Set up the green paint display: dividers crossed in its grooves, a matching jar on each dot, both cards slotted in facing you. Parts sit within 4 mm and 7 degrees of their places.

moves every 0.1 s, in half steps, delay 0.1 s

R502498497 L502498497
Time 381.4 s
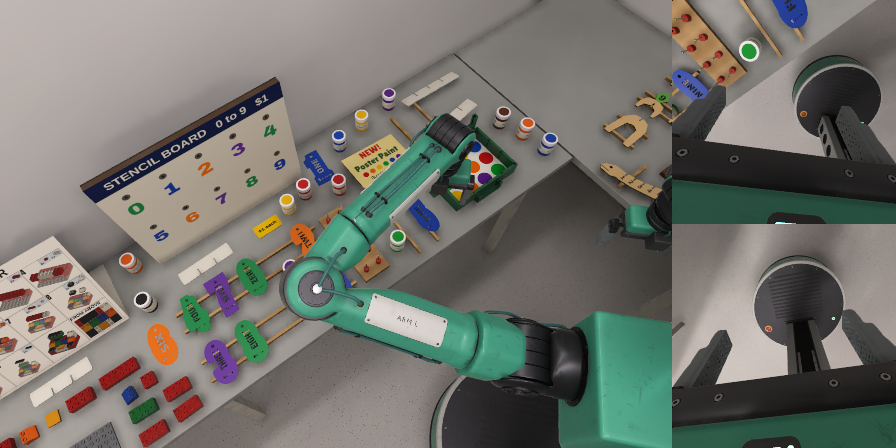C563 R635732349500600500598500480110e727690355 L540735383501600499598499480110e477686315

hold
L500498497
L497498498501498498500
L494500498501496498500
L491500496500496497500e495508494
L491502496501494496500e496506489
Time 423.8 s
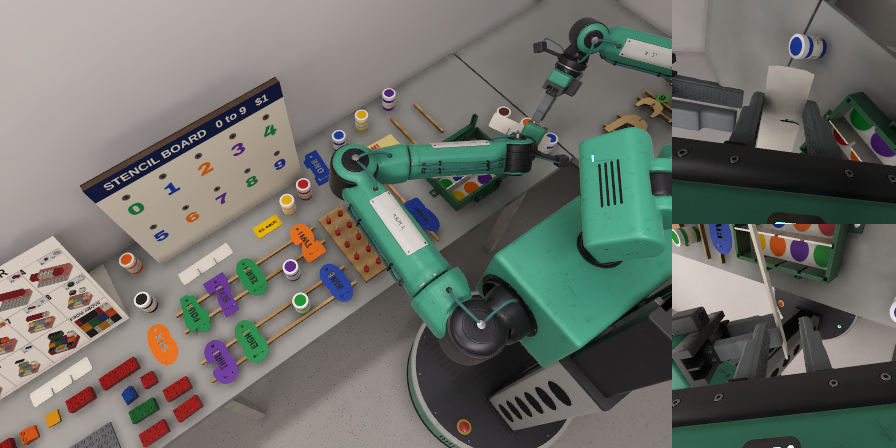C563 R613751448463582456553557562030e721723444 L615760437551560562464580453039e496715389

L517492498508506499500
L507496498
hold
hold
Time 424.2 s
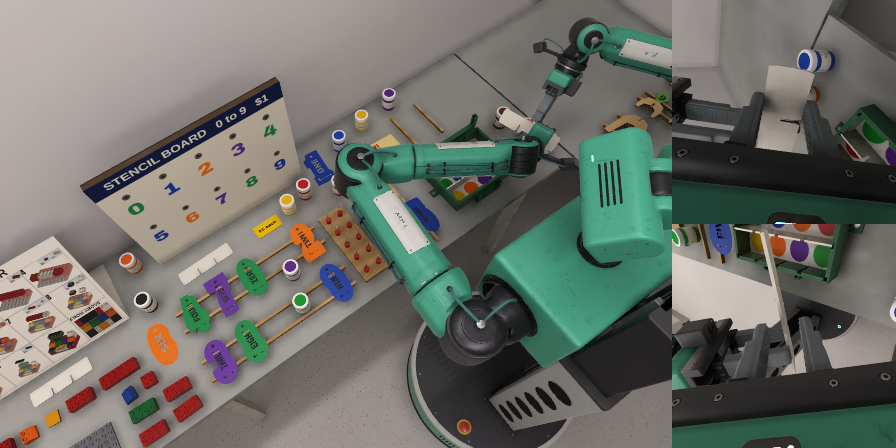C563 R613751448463582456553557562030e721723444 L618759437553557563463582457039e497716390

R494504495502500501494
R488512493503500502500
R484518488
R485522486
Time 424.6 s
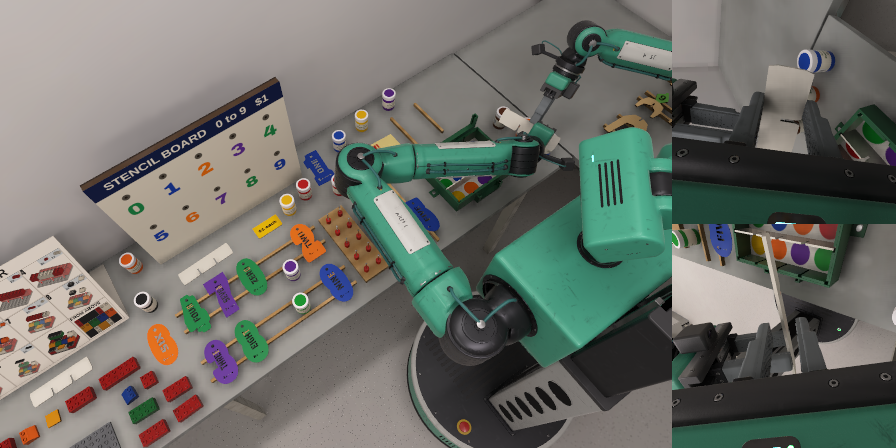C563 R611754447462582457553557563024e720723445 L618759437553557563463582457039e497716390

R490518487
R496510492
hold
hold
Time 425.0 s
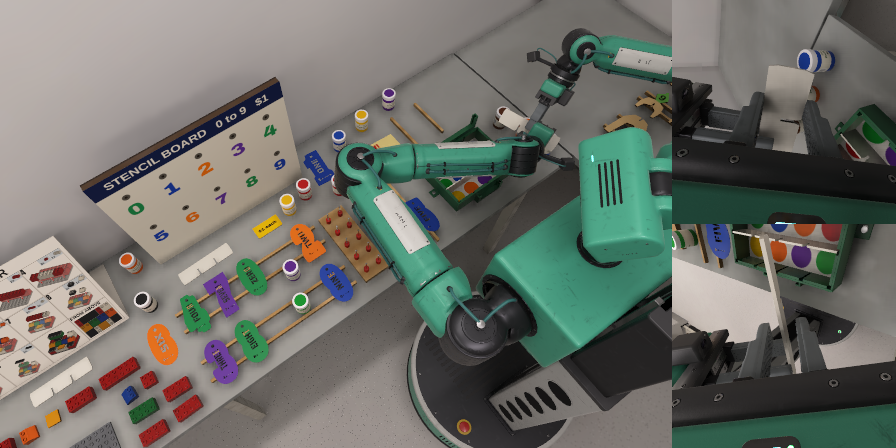C563 R610756445462582457553557563024e720724445 L618759437553557563463582456039e497716390

R498498496500500500476
hold
hold
hold
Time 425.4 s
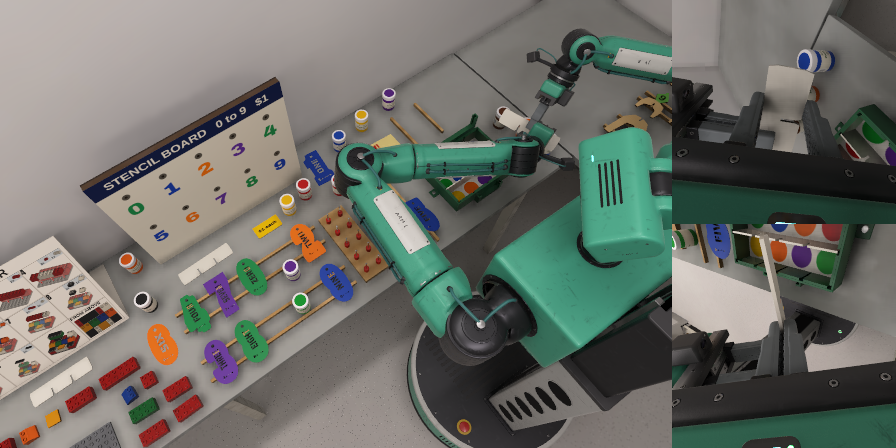C563 R610757445462582457553557563002e719724445 L618759437553557562463582456039e497716390

L500498497500500500513
hold
hold
hold
R498498499 L496496495
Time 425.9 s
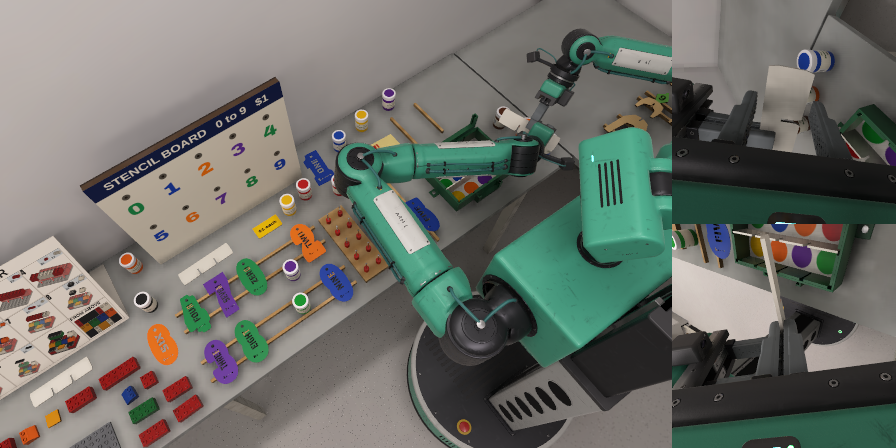C563 R610756445462582457553557563002e719724445 L618759437553557562463582456052e497716390

R490508500505502494500 L483484480
R479522502510506487500 L463472467500498500500
R466536502516510479500 L432476461494494501500
R459544504518512473500 L405490463489488502500
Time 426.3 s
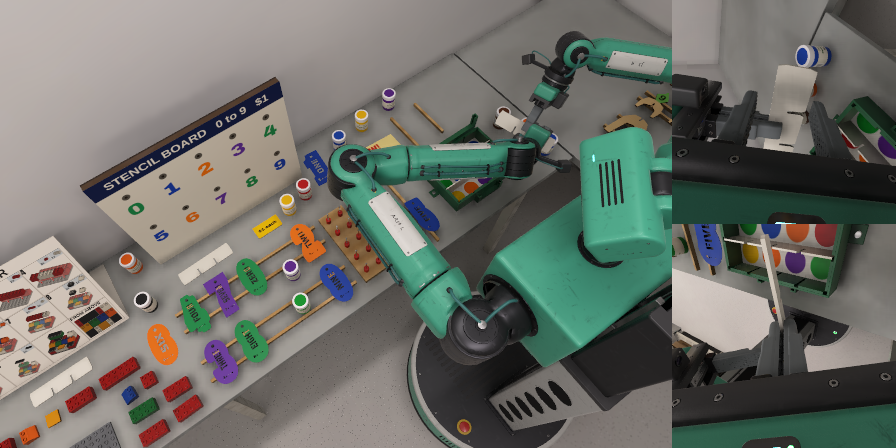C563 R606761446468587464560549564002e714725450 L610755432552558562464581454052e490712385

R457548507519512472500 L390502467487484500500
R456550509520512470500 L385508470486482499504
R457548507520514470500e413506549 L385510473484482501500e422482418
R458546506520514470500e411502545 L386510474483482502500e431476415
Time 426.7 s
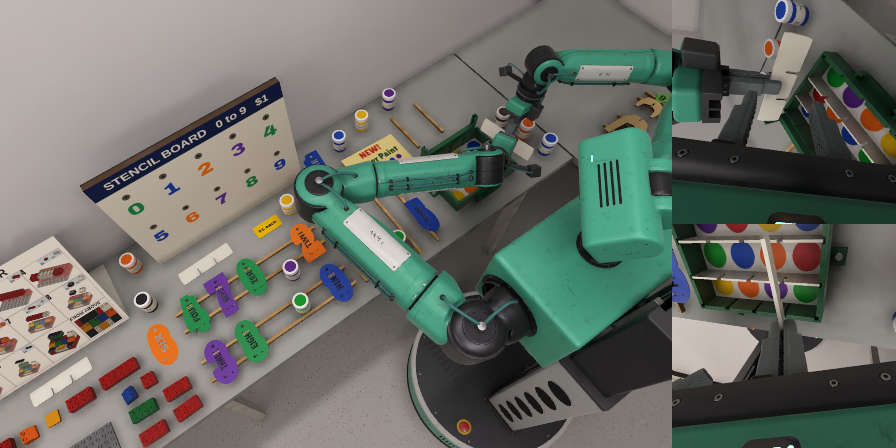C563 R597772448485597478574525562002e697728461 L586756426544565562470576442056e473709369

R461544505519512472500 L385510473484480501500e436480409
R461540505518512473500 L386510472484480501500e437486405
R470530503514510481500 L385510473484482501500
R482518501510506487500 L385510473483482502500
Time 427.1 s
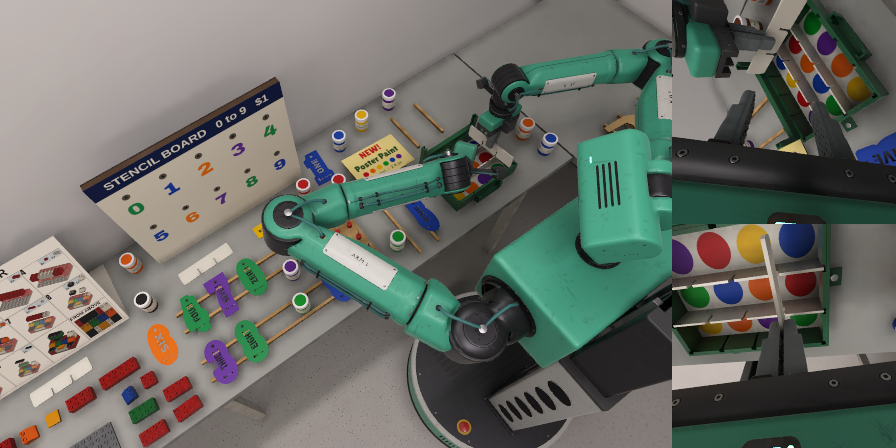C563 R589780450502600491582503557002e679729468 L562759421535572560479568430056e459706349

R493508500 L386510472483482502500
L386510472484482501500
L386510472484482501500e470498400
L386510472484480501500e478496406
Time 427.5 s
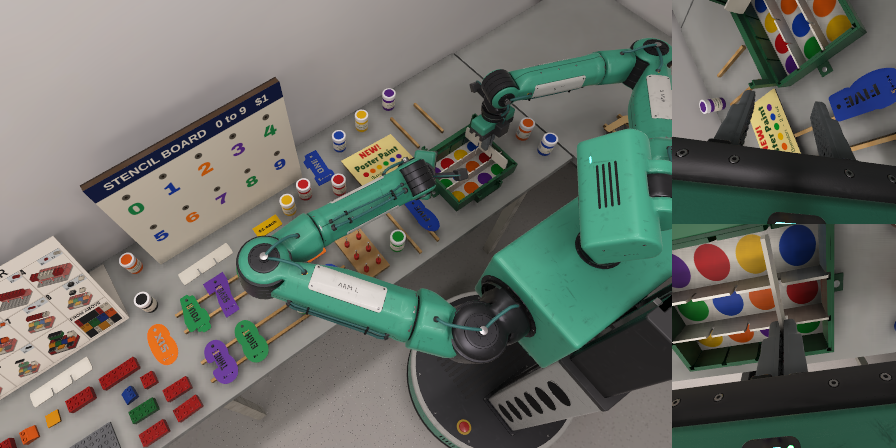C563 R588782450505600493583500556002e677729468 L541761416528578556487561421056e453705332

L388510473484480501500
L385510473483480502500
L386510472483482502500
L387510470484482501500
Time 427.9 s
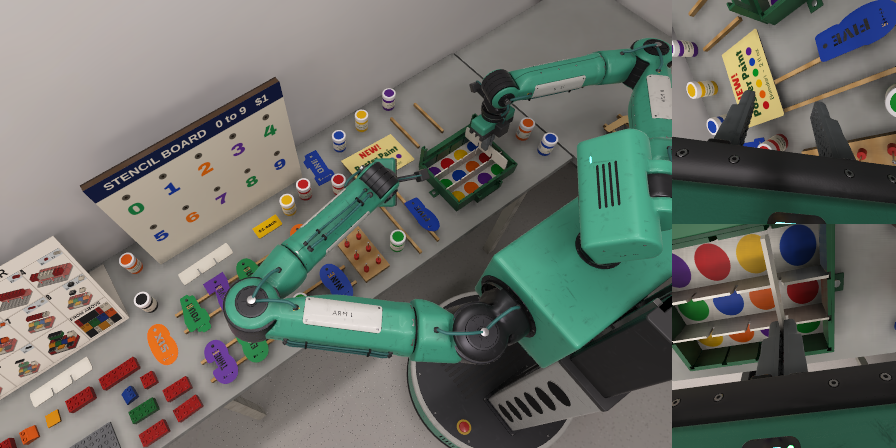C563 R588782450505600493582500557002e677729468 L517763410520584550498551414056e449706312

L386510472484480501500e498508436
L386510472483480502500e501504448
L388508473483482502500e503504457
L389508471484482501500e503506462
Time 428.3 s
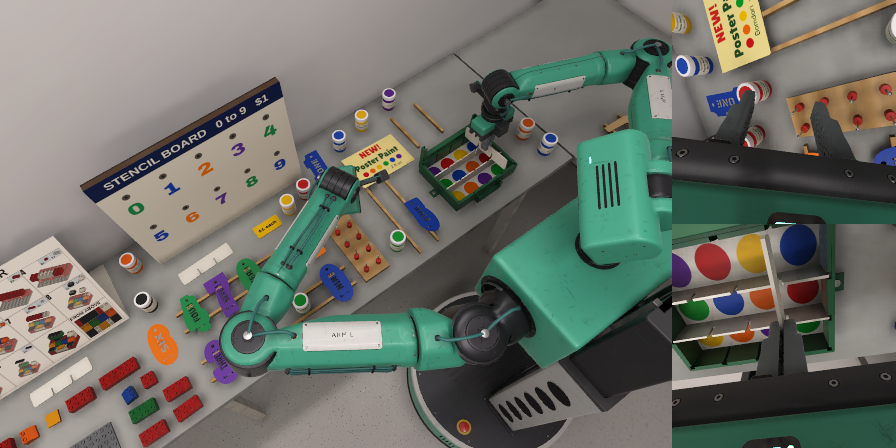C563 R588782450505600493582500557002e677729468 L489766404513590541512539409056e448708295

L387508470484480501500
L387508470483480502500
L389508471485482504500
L391508472486482502500
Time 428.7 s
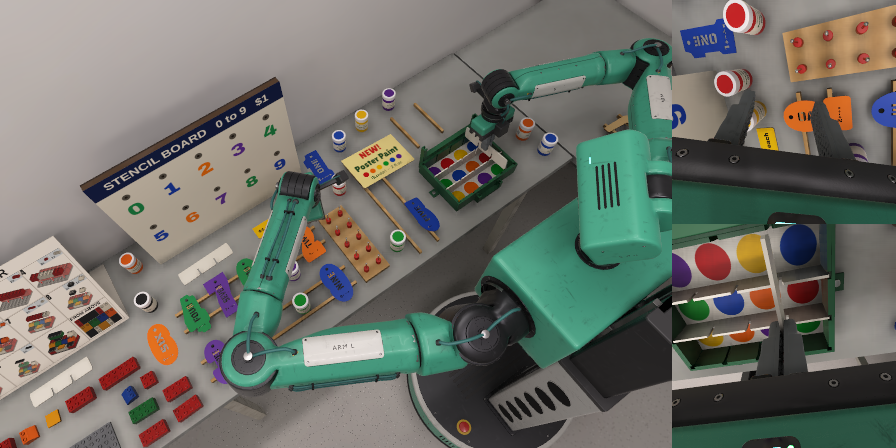C563 R588782450505600493582500557002e677729468 L465768398508595532524529407056e449710288

L389508471484480501500e501496496
L387508470483480502500
L389506471483482502500
L391508472484482501500
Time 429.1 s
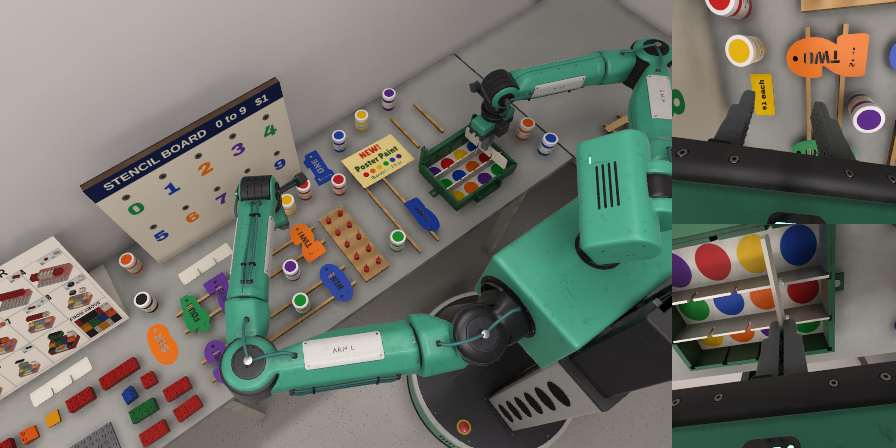C563 R588782450505600493582500557002e677729468 L441770392504598521537518409056e449710288

L391508472486480502500
L389508471485480504500e497492530
L392506471483482502500
L393506472483482502500
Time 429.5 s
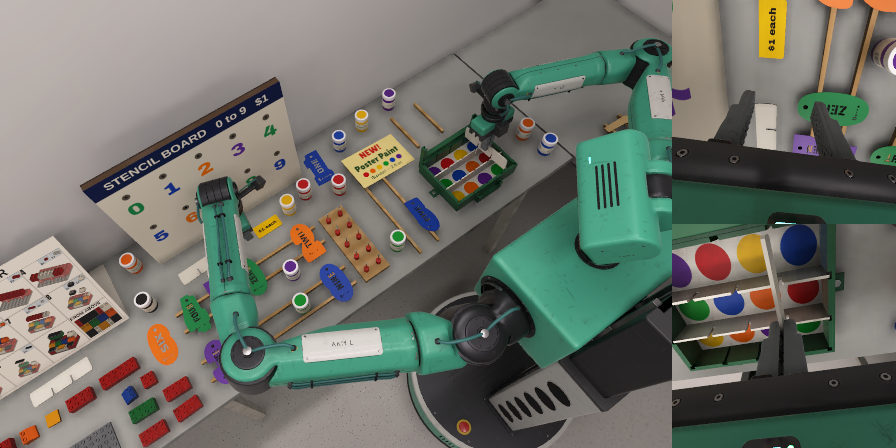C563 R588782450505600493582500557002e677729468 L417772386502599510549508413056e448710293

L396522474486482502500
L405538476488484503500
L435566483490488503500e498516549
L468586493493494502500
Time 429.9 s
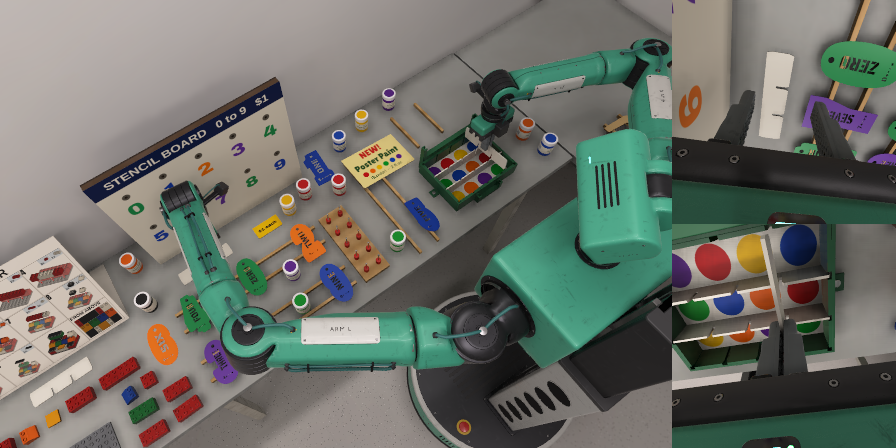C563 R588782450505600493582500557002e677729468 L398781381501600501559501419056e447712302

L491574498
L500550500
L503522500
hold
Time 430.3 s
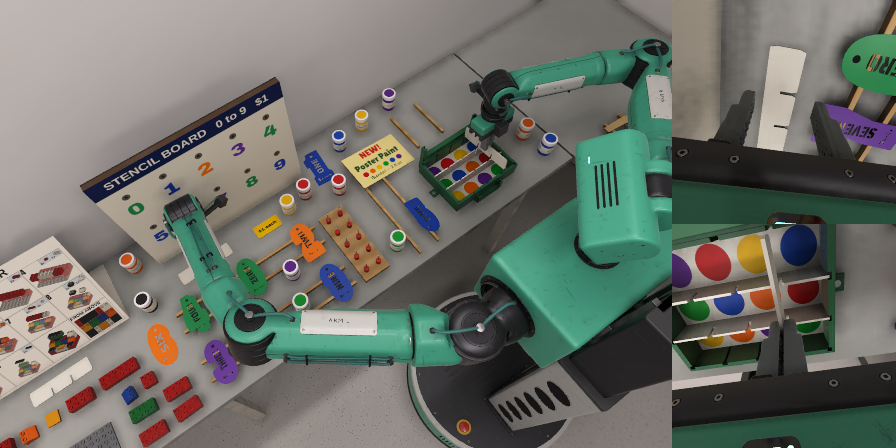C563 R588782450505600493582500557002e677729468 L396793381500600500559500419056e447717305

hold
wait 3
R504500501 L504496501
hold
R504500501
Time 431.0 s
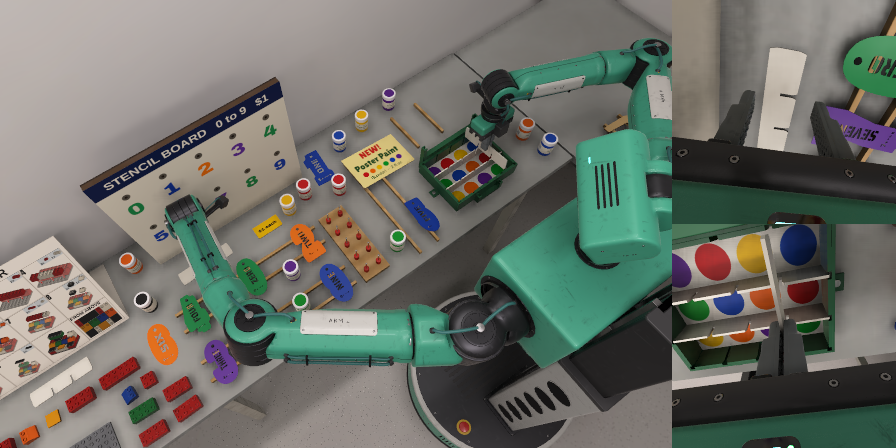C563 R588782450505600493582500557002e677729468 L397793381500600500559500419056e447716305

hold
hold
R500502503 L505526504
R499508504 L507552508
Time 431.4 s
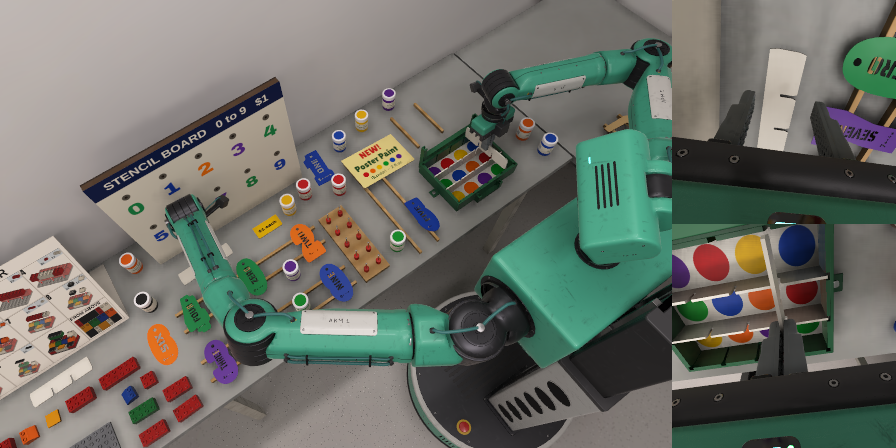C563 R588782450505600493582500557002e677729468 L397795382500600500559500419056e447717306

R499514504 L505556506
R500516500 L502538501
R501512498500500500500 L502522497
R501506498 L502510497502500501476
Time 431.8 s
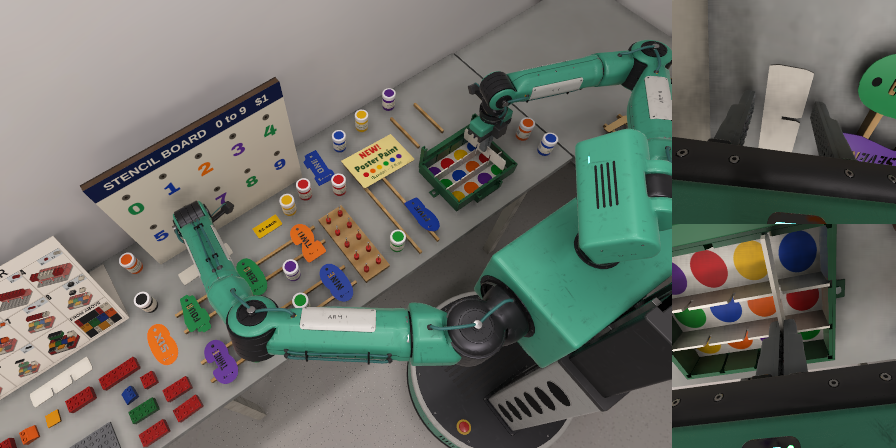C563 R587785451505600492583500556002e677731468 L397804382500600500559500419056e447721308

R500504503 L503500500
R499504504502500501500 L503498500500500500500e500496510
R499510502505500504500
R501516498508500506500
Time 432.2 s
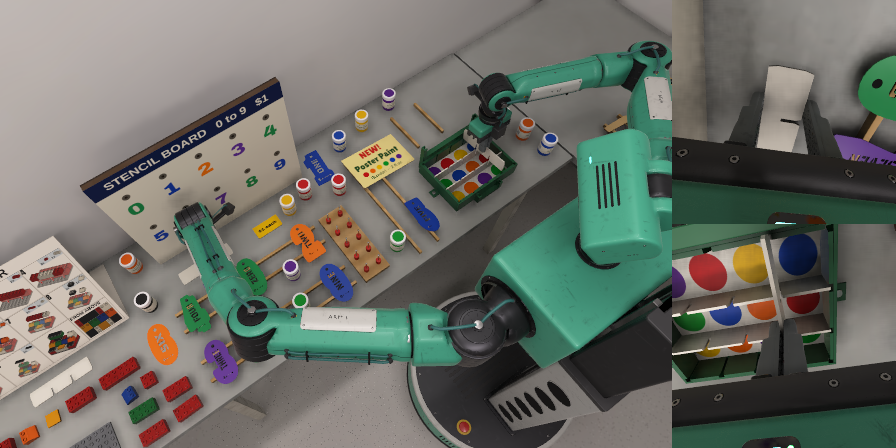C563 R587786451504600494583500556002e677731468 L397804382500600500559500419039e447721308

R504534498510500507500
R504548498508500506500 L500498500500500500490
R504542498
R504526498
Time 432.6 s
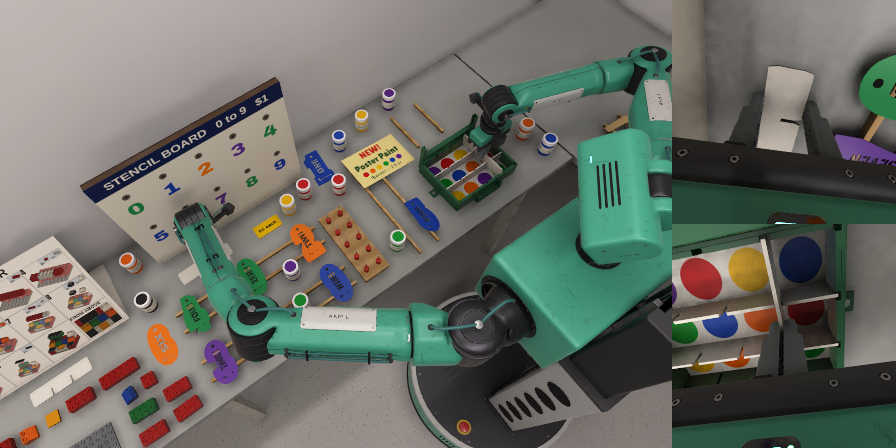C563 R588795451500600499582500557002e679735467 L397804382500600500559500419039e447721308

R503512500
hold
hold
R501498498500500500514 L504472498
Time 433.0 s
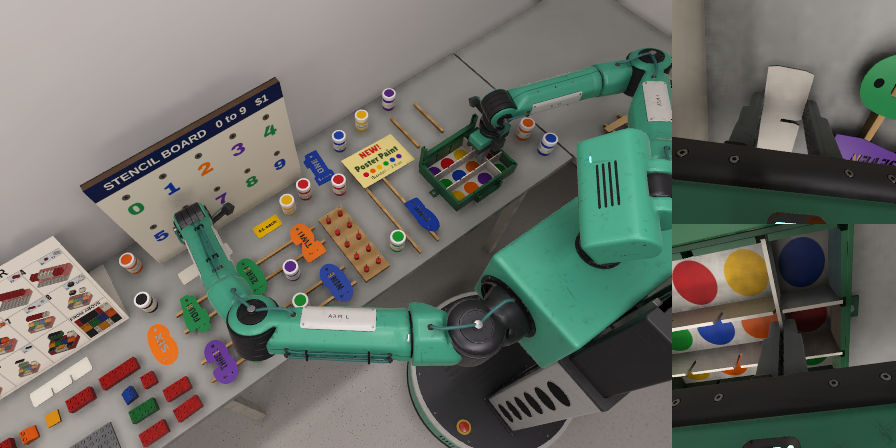C563 R588796451500600499583500556002e679735467 L397804382500600500559500419039e447721308

R501496498 L504442498
L506410502
R504492498 L514398505503504500500e502462487
R503474500 L540404517510512500500e502464474
